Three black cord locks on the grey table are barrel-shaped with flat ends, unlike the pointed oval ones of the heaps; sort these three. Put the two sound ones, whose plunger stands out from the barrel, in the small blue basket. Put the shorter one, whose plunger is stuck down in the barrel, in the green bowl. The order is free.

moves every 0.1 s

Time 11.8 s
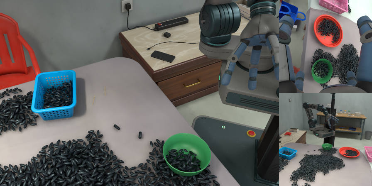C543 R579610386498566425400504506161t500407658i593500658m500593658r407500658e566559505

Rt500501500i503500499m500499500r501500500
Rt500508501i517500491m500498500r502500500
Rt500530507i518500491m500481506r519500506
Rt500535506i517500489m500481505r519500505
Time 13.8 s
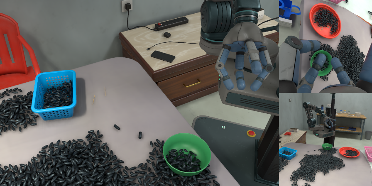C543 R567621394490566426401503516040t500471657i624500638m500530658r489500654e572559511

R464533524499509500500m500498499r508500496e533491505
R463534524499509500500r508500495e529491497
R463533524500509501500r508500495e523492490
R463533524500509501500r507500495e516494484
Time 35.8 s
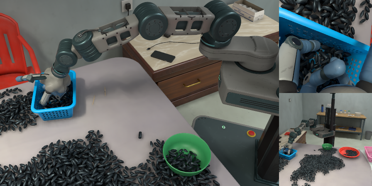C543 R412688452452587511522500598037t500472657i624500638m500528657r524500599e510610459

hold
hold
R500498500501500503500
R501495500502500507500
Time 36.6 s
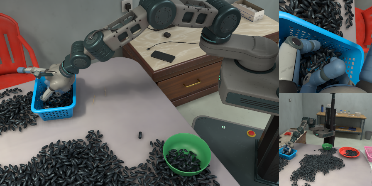C543 R413679452434574515522500598037t500472657i624500638m500528657r524500599e517600461

R523468494503499514500
R536472488502498509500
R545478482501497503500
R549486479501497499500
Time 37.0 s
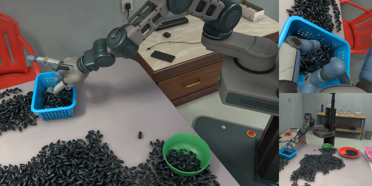C543 R426667447423563514518501598037t500472657i624500638m500528657r524500599e529588462

R550492478500498497500
R551495478500498496500
R551497478500498496500
R551499479500497496500
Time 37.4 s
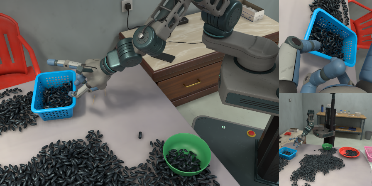C543 R447664438425565511514500599037t500472657i624500638m500528657r524500599e542578460

R551500478500497496500
R551501478500498497500
R551501477500498497500
R551501477500497496500
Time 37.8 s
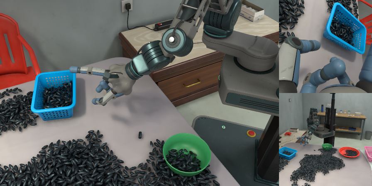C543 R466664430426567507510501599037t500472657i624500638m500528657r524500599e553572458

R551503477501497496500e525493494
R551506477501497496500e523497491
R551510478501498496500e522499489
R550514478500498497500
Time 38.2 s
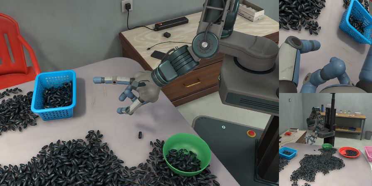C543 R490666419429571504505500600037t500472657i624500638m500528657r524500599e563570455

R547520479500497497500
R544524481501497497500
R538524484501498497500
R532521486500499498500
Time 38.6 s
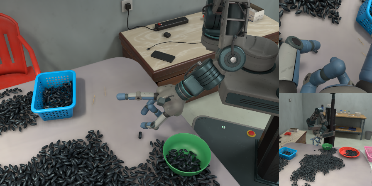C543 R508675411432573501501500600037t500472657i624500638m500528657r524500599e571573448

R523516490500499498500
R516511493
R508506496
R503502499
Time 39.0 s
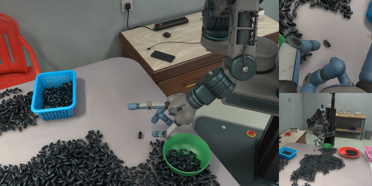C543 R516680408433574500500500600037t500472657i624500638m500528657r524500599e574576443

hold
hold
hold
hold
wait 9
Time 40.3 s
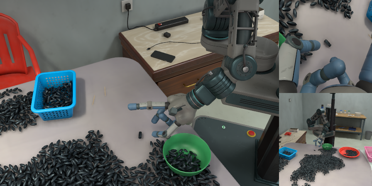C543 R516680408433574500500500600037t500472657i624500638m500528657r524500599e574576443

hold
hold
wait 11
R492505502
R483511504500502500500
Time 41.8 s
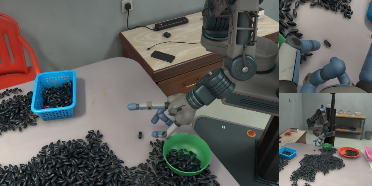C543 R515681408433574500500500600037t500472657i624500638m500528657r524500599e573576443

R478516506500503500500
R478517505
R481517504500502500500
R486516503
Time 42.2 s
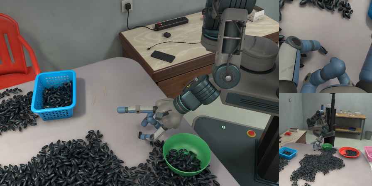C543 R507687410433574503503499600037t500472657i624500638m500528657r524500599e567581440

R492514502
R496510501
R498506500
hold
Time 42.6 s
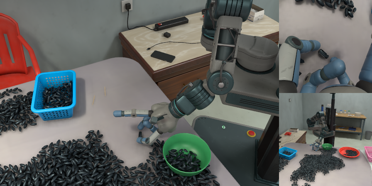C543 R503692411433574504505499600037t500472657i624500638m500528657r524500599e565585438

hold
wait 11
Rt500504500m500496500
Rt500506501
Rt500506500
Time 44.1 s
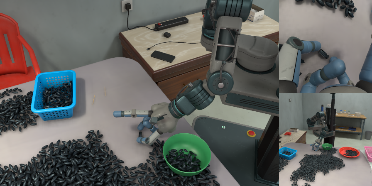C543 R503692411433574503504499600032t500475658i624500638m500525658r524500599e565585438

Rt500505500m500496501
Rt500504499m500496500
Rt500502500m500496500
Rm500496499
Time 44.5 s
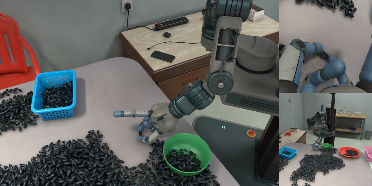C543 R503692411433574503504499600024t500480658i624500638m500522658r524500599e565585438

Rm500495499
Rt500502499m500493498
Rt500503498m500493497
hold
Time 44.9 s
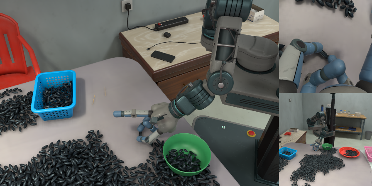C543 R503692411433574503504499600022t500479658i624500638m500520658r524500599e565585438

Rt500504497
Rt500505497m500495497
hold
hold
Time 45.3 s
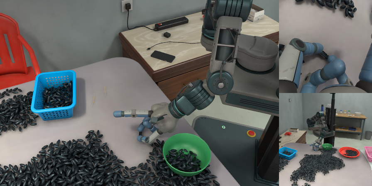C543 R503692411433574503504499600021t500480656i624500638m500520657r524500599e565585438

hold
hold
hold
hold
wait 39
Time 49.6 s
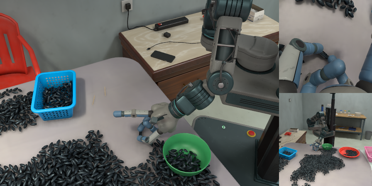C543 R503692411433574503504499600021t500480656i624500638m500520657r524500599e565585438

R500494500
R500487501
R497480505500500501500
R493476509500499501500
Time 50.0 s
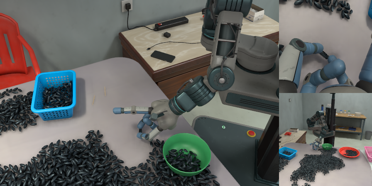C543 R503688412433574503504499600021t500480656i624500638m500520657r524500599e566581440

R487475517500498502500
R481476526500498503500
R475478534500497504500
R471480539500496505500
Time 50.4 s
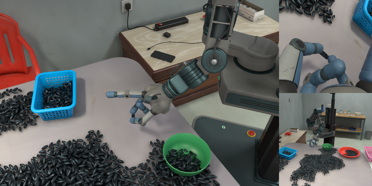C543 R495677421430571501501500600021t500480656i624500638m500520657r524500599e564574451

R469483543500496505500
R468485545500496504500
R467488547500496503500
R467491548499496503500
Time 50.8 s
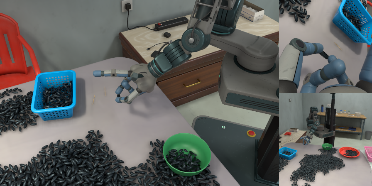C543 R482671440426567497495499600021t500480656i624500638m500520657r524500599e560570467

R467493548499496502500
R467495548499496502500
R466496547499496502500
R467497547500496501500
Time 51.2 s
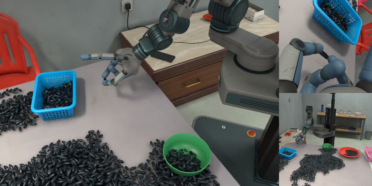C543 R468669460424565492489500599021t500480656i624500638m500520657r524500599e554568482

R467496547500496501500
R468496547499496501500
R471497542499497501500
R476498536499497501500
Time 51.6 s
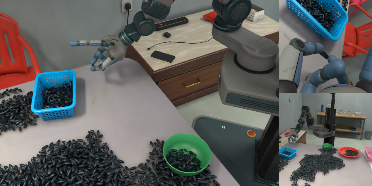C543 R455667479424564489485499599021t500480656i624500638m500521657r524500599e549570497

R482498526
R488499518499498501500
R494499508
hold
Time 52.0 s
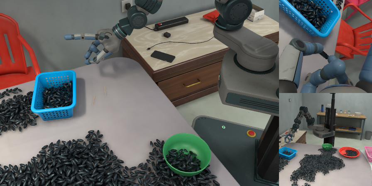C543 R449667487423563486482500598021t500480656i624500638m500521657r524500599e547572504

R500500500
hold
hold
hold
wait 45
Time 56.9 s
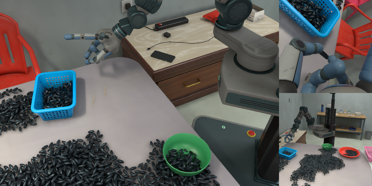C543 R449667487423563486482500598021t500480656i624500638m500521657r524500599e547572504

hold
hold
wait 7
R494499493500499500500
R488499485500497500500
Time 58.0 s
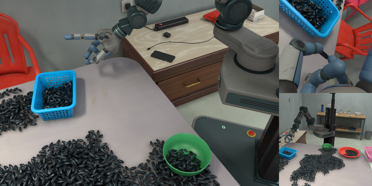C543 R449667486423563485481500598021t500480656i624500638m500521657r524500599e547573503

R479499475500495500500
R474499470500494500500
R469498464500492501500
R468498462500492501500e478518486
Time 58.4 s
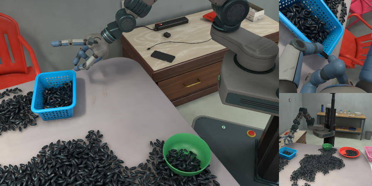C543 R438666474425562479473500596021t500480656i624500638m500521657r524500599e539577498

R468500461500492501500e478519485
R468502461500491501500e476521485
R468505462500492501500
R470508464500492500500
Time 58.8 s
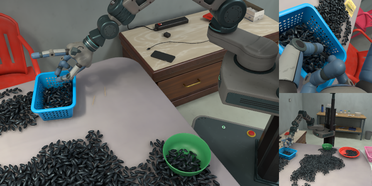C543 R424667458427562470461500592021t500480656i624500638m500521657r524500599e529586492

R474508468499493501500
R478507475499495501500
R484505482500496501500
R489503487500497501500
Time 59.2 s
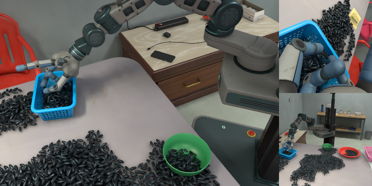C543 R415670446430562464454500589021t500480656i624500638m500521657r524500599e521594486

R495502494
hold
R500500500
hold
hold
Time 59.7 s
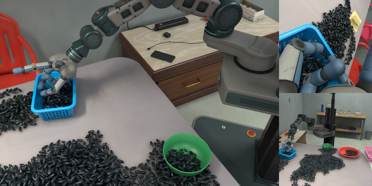C543 R414671444430561463453500588021t500480656i624500638m500521657r524500599e519596485

hold
hold
hold
hold
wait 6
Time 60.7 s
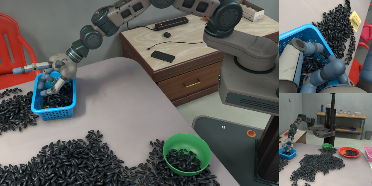C543 R413671444430561463453500588021t500480656i624500638m500521657r524500599e519596485

hold
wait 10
R500506500501500497500
R500513499503500493500
R500520497506500490500
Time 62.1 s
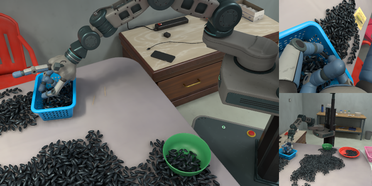C543 R414674444434567465453500588021t500480656i624500638m500521657r524500599e518597484

R501523496507500488500
R502523496506500489500
R501519498505500491500
R501513499504500493500
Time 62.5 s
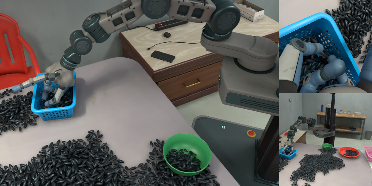C543 R414684443445578471453500588021t500480656i624500638m500521657r524500599e514602479

R501509499503500495500
R500505499
hold
R500500500
hold
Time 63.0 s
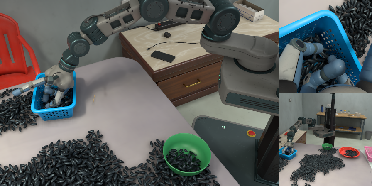C543 R414686443448580472453500588021t500480656i624500638m500521657r524500599e512604477

hold
hold
Rt500498501m500502500
Rt500494500m500504500
Rt500495499
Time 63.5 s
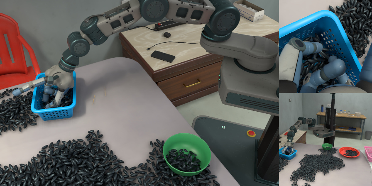C543 R414685443448580472453500588026t500478657i624500638m500522657r524500599e512604477

Rt500495499m500504500
Rt500498501
hold
hold
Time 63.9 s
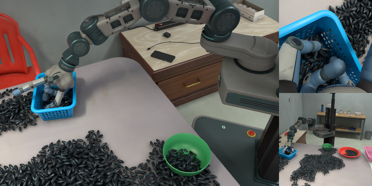C543 R414685443448580472453500588034t500474657i624500638m500526658r524500599e512604477

hold
hold
hold
hold
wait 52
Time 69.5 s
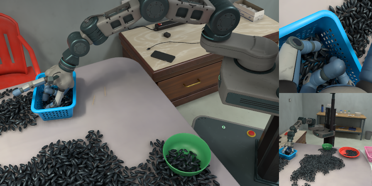C543 R414685443448580472453500588034t500474657i624500638m500526658r524500599e512604477

R500490500499500502500
R502479499497500504500
R507466495496501507500
R514460488496502508500e523469504
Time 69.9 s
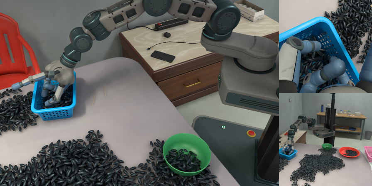C543 R415678442443576470453500588034t500474657i624500638m500526658r524500599e516598479

R523461477497502506500
R531468470498503503500
R535475465499504501500
R536478463500504500500
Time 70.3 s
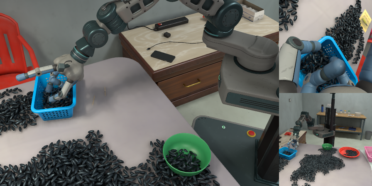C543 R427663430437571470457500590034t500474657i624500638m500526658r524500599e527584475

R537478464501504500500
R537479463501504499500
R537479463501504499500
R535480464501504499500
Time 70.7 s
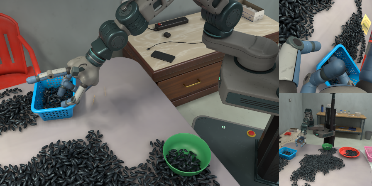C543 R442654415435571473462500593034t500474657i624500638m500526658r524500599e538575467

R532482468500504500500
R527485472500503500500
R520489479
R513493486501501499500
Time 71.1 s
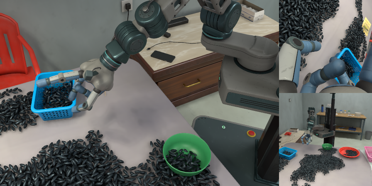C543 R454648404434571476466500594034t500474657i624500638m500526658r524500599e546570461

R506496493
R502499498500501500500
R500500500
hold
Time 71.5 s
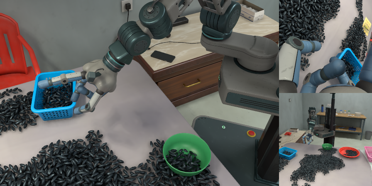C543 R455647402434572477467500594034t500474657i624500638m500526658r524500599e547570460

hold
hold
hold
hold
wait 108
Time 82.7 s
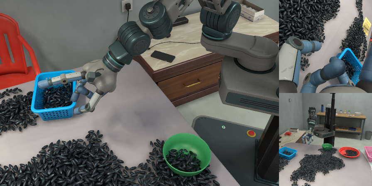C543 R455647402434572477467500594034t500474657i624500638m500526658r524500599e547570460

hold
hold
hold
hold
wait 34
